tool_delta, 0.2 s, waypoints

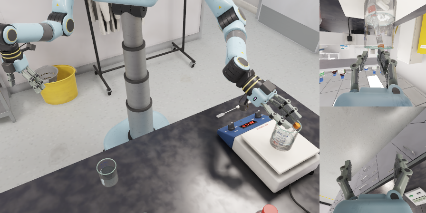R -529 645 828, 0 100 0, 96 0 -29, 104. L 382 588 570, 64 37 -67, 73 -1 68, 27. Camera 805, -1 67 74, 100 2 0

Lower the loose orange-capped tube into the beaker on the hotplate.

R500500500500500500500 L487500479500503500515
